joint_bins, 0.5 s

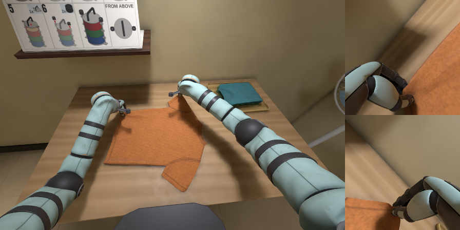R joints 65 21 -40 59 36 -67 63, 712 -107 829, 17 0 -99, 99 0 17, 0, tips 14 33 105, 18 41 105, 4 40 106. L joints 41 17 -9 83 37 -90 45, 619 204 794, -1 0 -100, -100 0 1, 7, tips 13 -28 104, 18 -48 106, 4 -47 106. Torso joints 216. Base. Head -5 42. Camera 159 -7 1333, 62 -7 -78, -9 -100 1

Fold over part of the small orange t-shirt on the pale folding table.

128 128 128 128 128 128 128 0 128 128 128 128 128 128 128 128 128 127 128 128 129 128 128 128 0 128 124 128 128 133 127 128 133 128 128 128 128 128 128 128
